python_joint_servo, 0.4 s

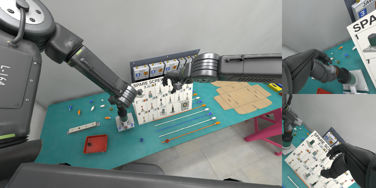R joints 114 49 -115 128 66 -52 59, 462 -101 331, 0 0 -100, 86 50 0, 40, tips 12 13 105, 20 66 105, 5 65 105, -8 34 56, -18 33 50. L joints 119 13 -142 126 71 -72 159, 426 141 219, 0 0 -100, -66 -75 0, 29, tips 13 -19 105, 20 -61 106, 4 -60 106, -8 -36 47, -18 -35 43. Torso joints 788. Base. Head 4 52. Camera 129 4 701, 61 5 -79, 8 -100 0
right.servo_j([1.996, 0.856, -2.013, 2.233, 1.158, -0.901, 1.034])
right.gripper.move(0.040)
right.move_thumb(0.012, 0.013, 0.105)
right.move_index(0.020, 0.066, 0.105)
right.move_middle(0.005, 0.065, 0.105)
right.move_ring(-0.008, 0.034, 0.056)
right.move_little(-0.018, 0.033, 0.050)
left.servo_j([2.070, 0.235, -2.479, 2.197, 1.232, -1.259, 2.778])
left.gripper.move(0.029)
left.move_thumb(0.013, -0.019, 0.105)
left.move_index(0.020, -0.061, 0.106)
left.move_middle(0.004, -0.060, 0.106)
left.move_ring(-0.008, -0.036, 0.047)
left.move_little(-0.018, -0.035, 0.043)
torso.move(0.788)
base.move(0.000, 0.000, 0.000)
head.move(0.076, 0.908)

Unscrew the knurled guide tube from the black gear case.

right.move_middle(0.005, 0.066, 0.105)
right.move_ring(-0.008, 0.034, 0.055)
left.servo_j([2.062, 0.651, -2.554, 2.364, 0.531, -0.927, 1.989])
left.gripper.move(0.033)
left.move_thumb(0.013, -0.017, 0.104)
left.move_index(0.020, -0.062, 0.105)
left.move_middle(0.005, -0.062, 0.105)
left.move_ring(-0.008, -0.034, 0.054)
left.move_little(-0.017, -0.033, 0.048)
